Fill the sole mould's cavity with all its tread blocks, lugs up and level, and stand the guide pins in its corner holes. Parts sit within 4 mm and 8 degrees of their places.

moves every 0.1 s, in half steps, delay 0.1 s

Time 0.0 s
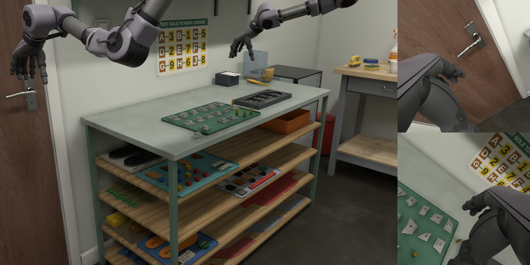C521 R545569673500600500425500567096t515488623i526605624m505606625r484606622l460602603e636500623 L362569545500600500575500433096t515512623i526395624m505394625r484394622l460398603e450536491

hold
Rm500498500
Rm500481499r501490501l500498501
Rm500456485r504458494l505476507
Rm500445462r505437467l511447495
Ri500499500m500459456r503449447l512440467
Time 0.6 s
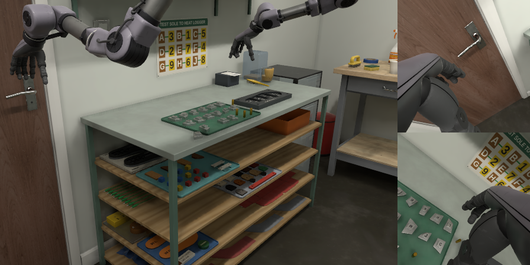C521 R545569673500600500425500567086t515488623i526605624m505572617r487577620l464587609e636500623 L362569545500600500575500433096t515512623i526395624m505394625r484394622l460398603e450536491

Rm500482469r501478457l507462454
Rr500496479l501490466
Ri500501500m500499494r500499493l499501485
Rm500500495r500500495l500501494
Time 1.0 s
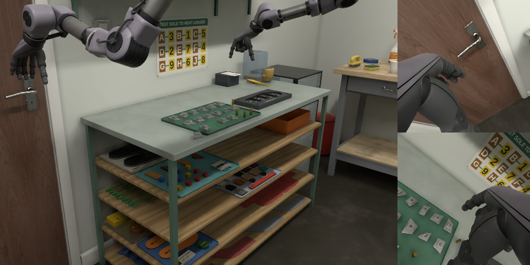C521 R545569673500600500425500567071t515488623i526604625m505543578r489539570l473537564e636500623 L362569545500600500575500433096t515512623i526395624m505394625r484394622l460398603e450536491

Rl500500496 B500496503
B498486511
B497471522
B496457533
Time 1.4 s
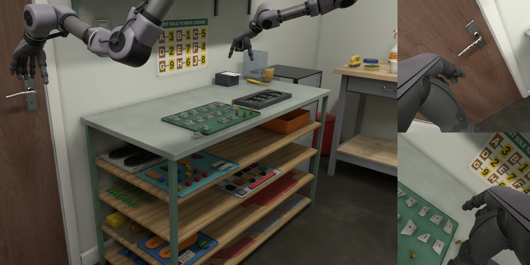C521 R545570675500600500424500565072t515488623i526605625m505543574r489540566l473538560e636500625 L364569544500600500576500435096t515512623i526395624m505394625r484394622l460398603e452536491

B496446541
B495439547
B495436549
B495438547
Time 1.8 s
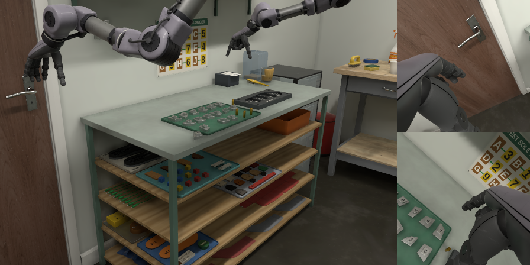C521 R543569690500600500417500556072t515488623i526605625m505543574r489540566l473538559e639500649 L380569538500600500583500444096t515512623i526395624m505394625r484394622l460398603e471536495

B496444542
B496454536
B497466527
B498481516
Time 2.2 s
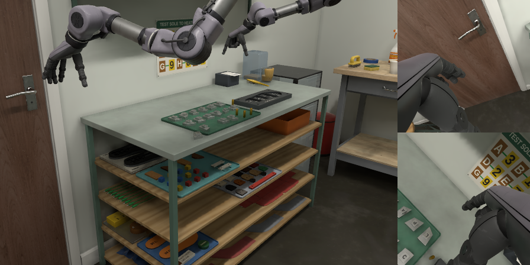C521 R540569705500600500411500546072t515488623i526605625m505543574r489540566l473538559e640500677 L395569535500600500589500454096t515512623i526395624m505394625r484394622l460398603e492536503

hold
hold
hold
hold
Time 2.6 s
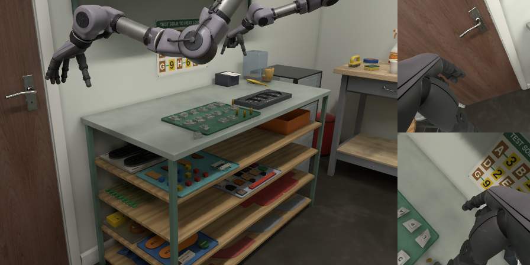C521 R539570706500600500410500544072t515488623i526605625m505543574r489540566l473538559e639500683 L397569534500600500590500456096t515512623i526395624m505394625r484394622l460398603e496536505

hold
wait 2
R504502502
R510508505500498494500
R520518512498494488500
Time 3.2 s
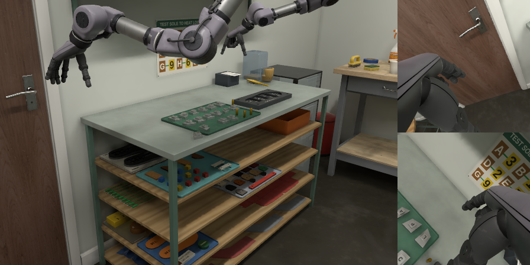C521 R539570706500600500410500544072t515488623i526605625m505543574r489540566l473538559e639499683 L397569534500600500590500456096t515512623i526395624m505394625r484394622l460398603e496536505

R533526517499490483500
R549534527499486477500
R560536530496484474500
R572538539495482470500
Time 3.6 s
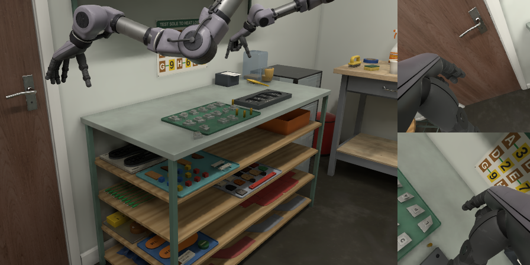C521 R546575710511599500408511538072t515488623i526605625m505543574r489540566l473538559e639496685 L397569534500600500590500456096t515512623i526395624m505394625r484394622l460398603e496536505

R581534546494480465500
R587528550493478464500
R589518553493478467500
R589508556491478468500e460430536
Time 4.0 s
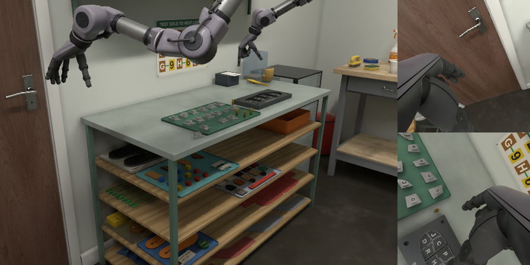C521 R563582718534594499409533524072t515488623i526605625m505543574r489540566l473538559e635485691 L397569534500600500590500456096t515512623i526395624m505394625r484394622l460398603e496536505

R588502554490480472500e461444528
R581498546486482478500e460450524
R574492544486484480500e451448526
R562486545487484485500e446452522
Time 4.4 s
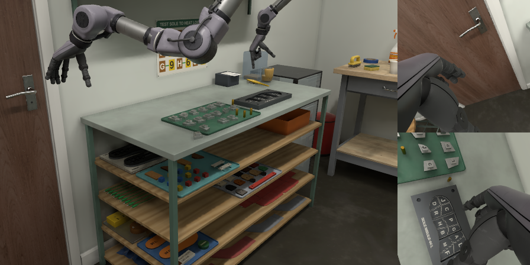C521 R582583729551586498414551508072t515488623i526605625m505543574r489540566l473538559e627472697 L397569534500600500590500456096t515512623i526395624m505394625r484394622l460398603e496536505

R547480544489486491500e442454521
R530476545493486495500
R515474545497486500500
R502474546500486503500
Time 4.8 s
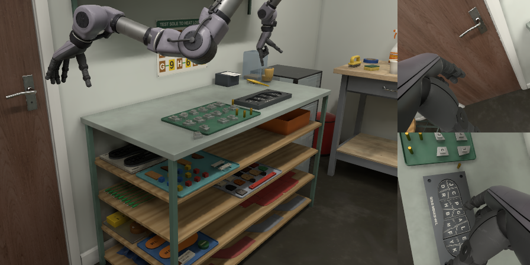C521 R592579738557582498418557495072t515488623i526605625m505543574r489540566l473538559e615463702 L397569534500600500590500456096t515512623i526395624m505394625r484394622l460398603e496536505

R490476540501486504500
R478476539504486505500
R470478536506488508500
R469482534506488508500
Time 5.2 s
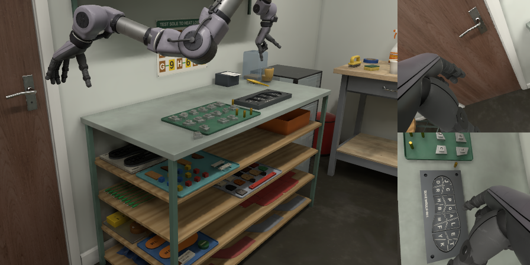C521 R590574748555584505417555487072t515488623i526605625m505543574r489540566l473538559e603458704 L397569534500600500590500456096t515512623i526395624m505394625r484394622l460398603e496536505

R468486530506488508500
R467488526506490508500
R473492518505492506500
R479494512504494505500
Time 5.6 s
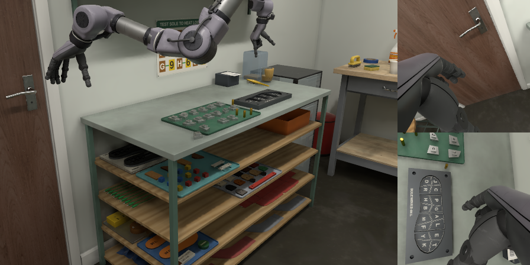C521 R584571754549586513415551483072t515488623i526605625m505543574r489540566l473538559e594456704 L397569534500600500590500456096t515512623i526395624m505394625r484394622l460398603e496536505

R487496509503496503500
R495498504
R498500501
hold
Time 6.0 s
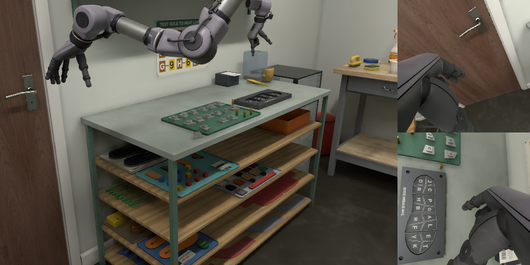C521 R581570756546587517415549481072t515488623i526605625m505543574r489540566l473538559e591456704 L397569534500600500590500456096t515512623i526395624m505394625r484394622l460398603e496536505

hold
hold
R503500500
R507498502
R515498506502502499500
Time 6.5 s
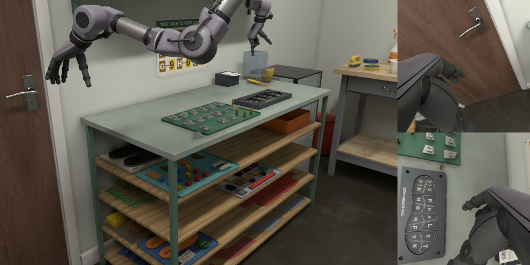C521 R581570756547587517415549481072t515488623i526605625m505543574r489540566l473538559e591456704 L397569534500600500590500456096t515512623i526395624m505394625r484394622l460398603e496536505

R523498509502504499500
R533500511502504499500
R542500512503506497500
R549502514504508499500
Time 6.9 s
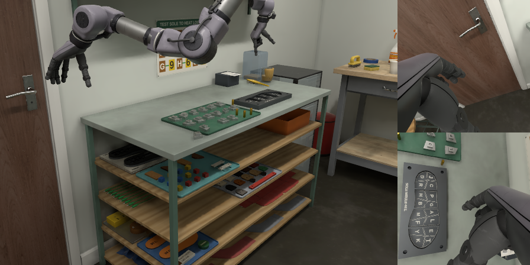C521 R586570758548586516415550484072t515488623i526605625m505543574r489540566l473538559e595456704 L397569534500600500590500456096t515512623i526395624m505394625r484394622l460398603e496536505

R556506513504508499500
R558510513506508498500
R562516511506510498500
R563522507506510498500e569532486
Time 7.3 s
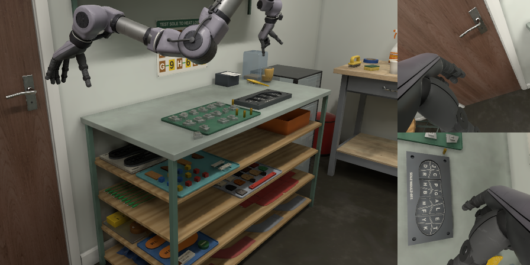C521 R598571761550585516415551491072t515488623i526605625m505543574r489540566l473538559e606459703 L397569534500600500590500456096t515512623i526395624m505394625r484394622l460398603e496536505

R564528504507512499500e577540482
R560536496507512499500e577550477
R554544493508512501500e570558475
R545554488508512501500e569568467
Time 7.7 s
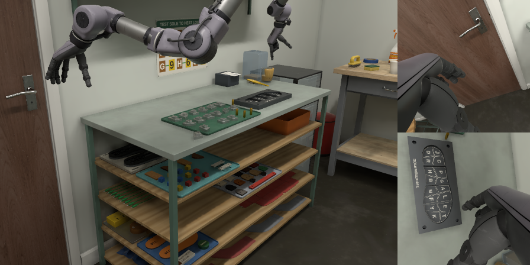C521 R610577761552584515415552500072t515488623i526605625m505543574r489540566l473538559e621467700 L397569534500600500590500456096t515512623i526395624m505394625r484394622l460398603e496536505

R534564482510512502500
R519570476511512504500
R502574472511512507500
R483578467511512507500
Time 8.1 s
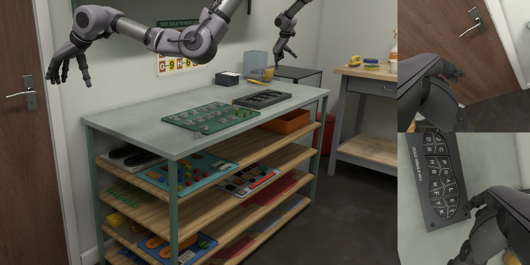C521 R616590757551584516414550511072t515488623i526605625m505543574r489540566l473538559e634482692 L397569534500600500590500456096t515512623i526395624m505394625r484394622l460398603e496536505

R465580462512512508500
R444576458513510510500
R426572456516510513500
R405568452517510514500
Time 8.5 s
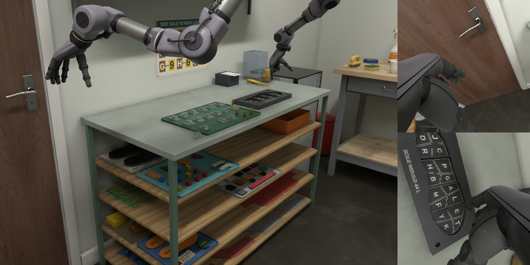C521 R608606749548586518413544522072t515488623i526605625m505543574r489540566l473538559e638503681 L397569534500600500590500456096t515512623i526395624m505394625r484394622l460398603e496536505

R388558451516510515500
R371546450517510517500
R358532447518510519500
R351520445518510521500
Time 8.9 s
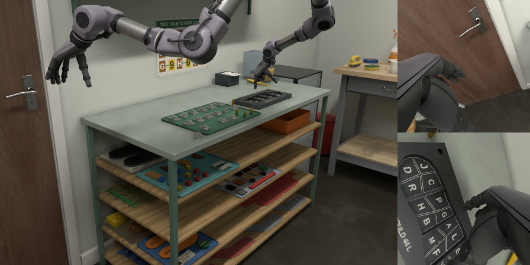C521 R583617739539589525411530534072t515488623i526605625m505543574r489540566l473538559e632525667 L397569534500600500590500456096t515512623i526395624m505394625r484394622l460398603e496536505

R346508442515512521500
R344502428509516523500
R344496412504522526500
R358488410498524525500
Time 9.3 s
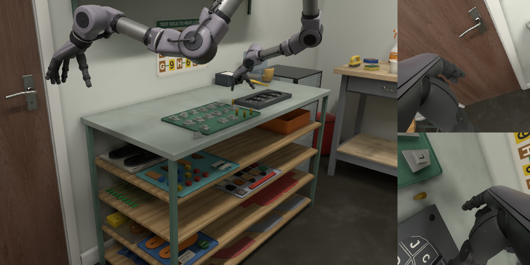C521 R551619726528592529412513545072t515488623i526605625m505543574r489540566l473538559e616541652 L397569534500600500590500456096t515512623i526395624m505394625r484394622l460398603e496536505

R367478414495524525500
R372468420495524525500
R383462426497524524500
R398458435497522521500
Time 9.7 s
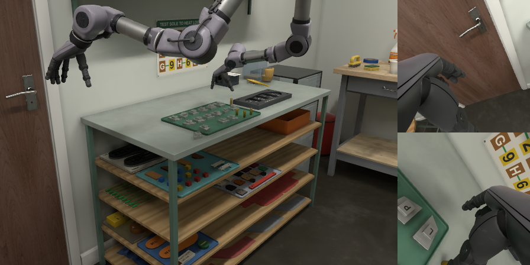C521 R523614708516596522420499560072t515488623i526605625m505543574r489540566l473538559e600549637 L397569534500600500590500456096t515512623i526395624m505394625r484394622l460398603e496536505

R412460436493522519500
R434472438487522516500
R453484435482522516500
R468494438479522512500
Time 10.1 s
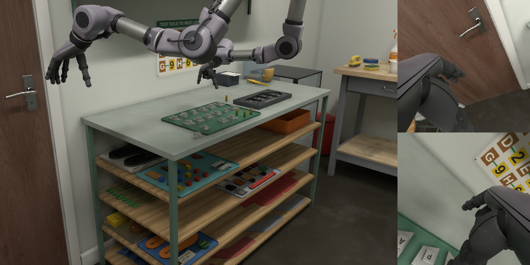C521 R506607695506599514431494572072t515488623i526605625m505543574r489540566l473538559e587551626 L397569534500600500590500456096t515512623i526395624m505394625r484394622l460398603e496536505

R480498446479518510500
R488498461484514506500
R493500477490508503500
R495500488496504501500
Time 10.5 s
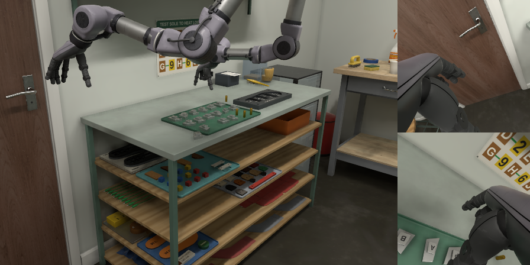C521 R502606684500600501441499581072t515488623i526605625m505543574r489540566l473538559e583551619 L397569534500600500590500456096t515512623i526395624m505394625r484394622l460398603e496536505

hold
hold
hold
R501518502t500502501i500498501
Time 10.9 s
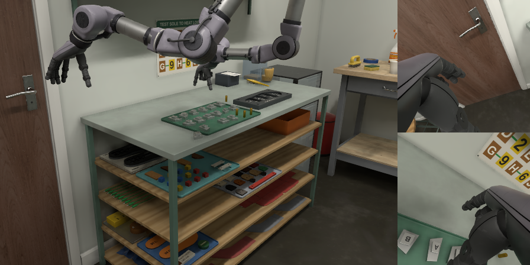C521 R501606683500600500442500581072t515488623i526605625m505543574r489540566l473538559e583551618 L397569534500600500590500456096t515512623i526395624m505394625r484394622l460398603e496536505

R501536502t500505501i499494501
R503556500t500509501i499491501
R500562500t500511501i499490500
R500562500t500511501i499490500
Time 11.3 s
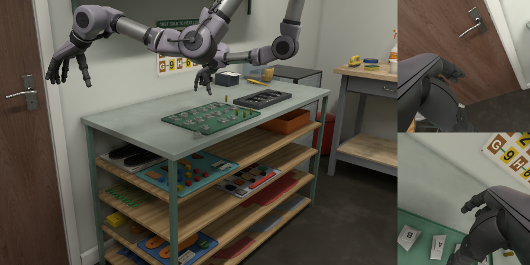C521 R502614683500600500442500581062t515494624i525597626m505543574r489540566l473538559e582551619 L397569534500600500590500456096t515512623i526395624m505394625r484394622l460398603e496536505

R500552500i499490500
R502542499i499490500
R500532500t500502498i499490500
R500516500t500505499i499490500
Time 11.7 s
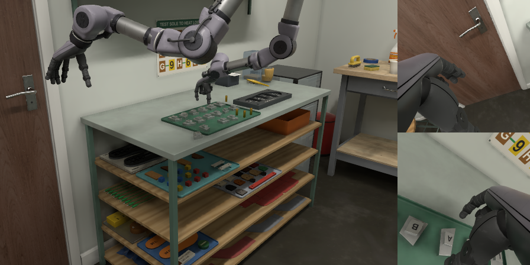C521 R502625683500600500442500581045t515503625i524584626m505543574r489540566l473538559e580551620 L397569534500600500590500456096t515512623i526395624m505394625r484394622l460398603e496536505

R500506500t500508500i499489500
Rt500510500i499489500
Rt500510500i500495500
Rt500509500i500495500
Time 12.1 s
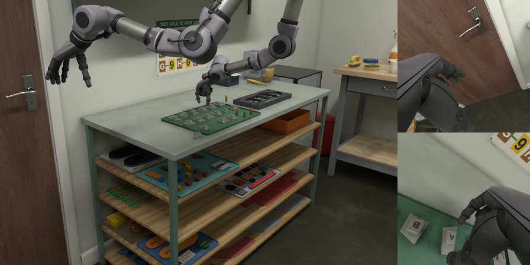C521 R502626683500600500442500581029t515513625i523571626m505543574r489540566l473538559e580551621 L397569534500600500590500456096t515512623i526395624m505394625r484394622l460398603e496536505

Rt500509500
Rt500509500i500497500
Rt500508498i499490497m500500499r500500499l500500499
Rt500501500i500499500m500500501r500501500l500499500
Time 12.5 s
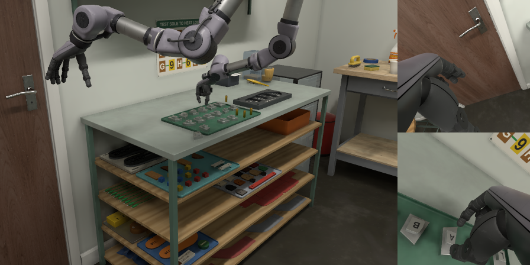C521 R502626683500600500442500581016t515524625i522567626m505543574r489540566l473538559e580551621 L397569534500600500590500456096t515512623i526395624m505394625r484394622l460398603e496536505

R500504500t500501500m500500501l500500501
R499514498t500507499i499495499m500500499r500500499l500500499
R499522498t500501500i500502500m500501500r500499500l500501500
R499524498m500501500
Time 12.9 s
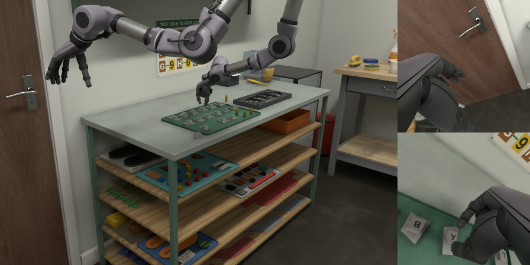C521 R501628683500600500442500581009t515529624i522561625m505543574r489540565l473538559e579551621 L397569534500600500590500456096t515512623i526395624m505394625r484394622l460398603e496536505

R500522500m500500501r500500501l500500501
R500516500
R500512500
R500510500
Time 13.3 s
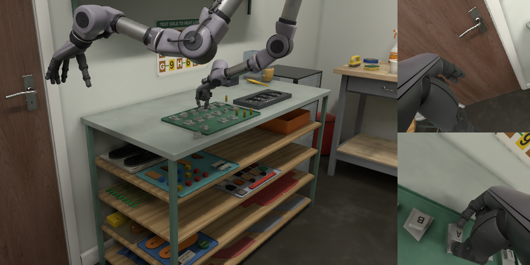C521 R501632683500600500442500581014t515526624i522567625m505544574r489540566l473538560e577550622 L397569534500600500590500456096t515512623i526395624m505394625r484394622l460398603e496536505

hold
R500504500
Rt500501500
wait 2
Ri500501501
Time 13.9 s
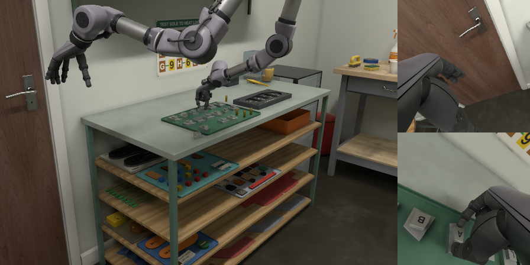C521 R501633683500600500442500581015t515525624i522566625m505544574r489540566l473538560e577550623 L397569534500600500590500456096t515512623i526395624m505394625r484394622l460398603e496536505

Rt500502500i500500501
Rt500505500i500496500
Rt500505500i500495500
R503504497t500505500i499494500
Rt500499500i499495500
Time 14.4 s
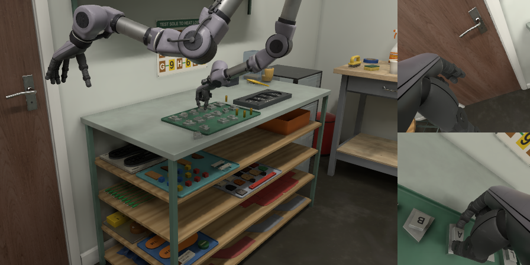C521 R501632683500600500442500581010t515528625i522563626m505544574r489540566l473538560e577550623 L397569534500600500590500456096t515512623i526395624m505394625r484394622l460398603e496536505

Rt501503499i500496499
Rt501508498i500493497m500500497r500500498l500500498
Rt501512497i499492497r500500497
Rm500500497r500500497l500500497
R503502497i499491497m500500497r500500497
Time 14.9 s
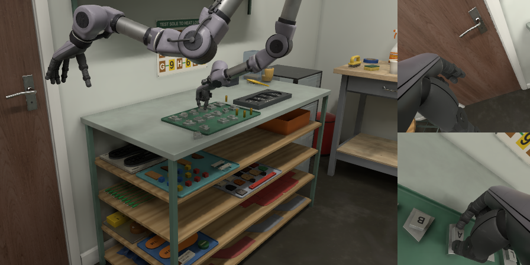C521 R501633683500600500442500581008t515529624i522561626m505544572r489540565l473538558e577550623 L397569534500600500590500456096t515512623i526395624m505394625r484394622l460398603e496536505

Rm500500497r500500497l500500498
R502500499m500500497r500500497l500500498
R500498500
R500492500m500500497r500501497l500500498
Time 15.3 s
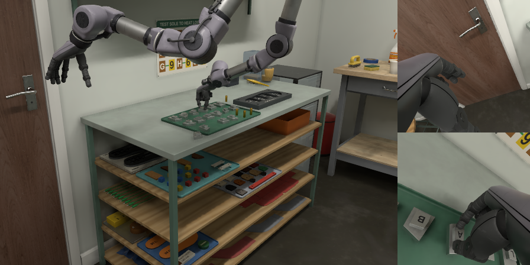C521 R501633683500600500442500581008t514530624i522561626m505544569r489540561l473538556e577550623 L397569534500600500590500456096t515512623i526395624m505394625r484394622l460398603e496536505

R500484500
R500468500m500500497r500501497l500501498
R500456500
R500448500m500501497r500501498l500501498
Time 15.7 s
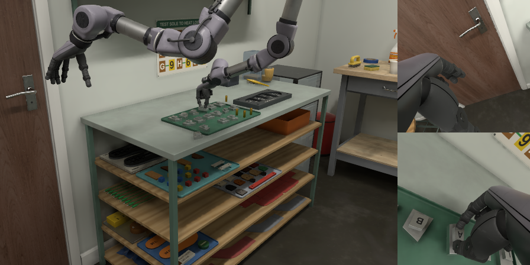C521 R502629683500600500442500581008t514530624i522561626m505544566r488541558l473538554e579551622 L397569534500600500590500456096t515512623i526395624m505394625r484394622l460398603e496536505

R500452500
R500470500
R500488500t503510498r500501500l500501499
hold
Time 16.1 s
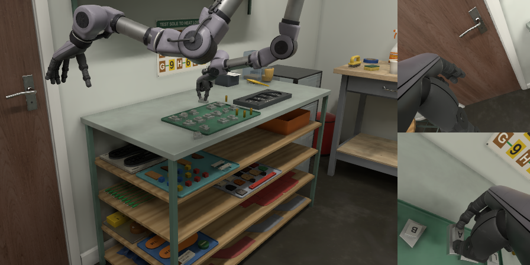C521 R501620683500600500442500581008t514530624i522561626m505545563r488542556l473539552e581551619 L397569534500600500590500456096t515512623i526395624m505394625r484394622l460398603e496536505

hold
hold
hold
B499498503
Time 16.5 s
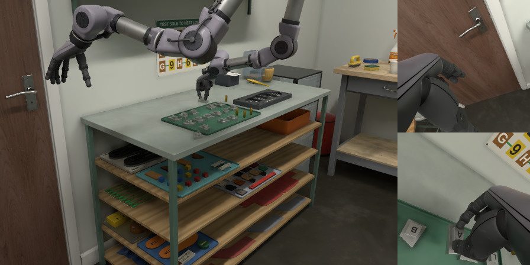C521 R502620683500600500442500581008t515530624i522561626m505545563r488543556l472540551e581551619 L397569534500600500590500456096t515512623i526395624m505394625r484394622l460398603e496536505

B495491513
B489481528
B483469544
R504500502498500501500 B478460556
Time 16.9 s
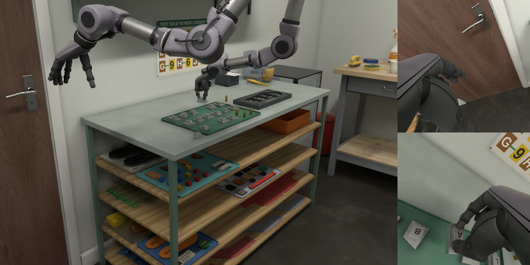C521 R500620682500600500438500578008t515530624i522561626m505545563r488543556l472540551e582551622 L403569528500600500592500461096t515512623i526395624m505394625r484394622l460398603e501536504

B475453566
B473448574
B472445577
B473446575
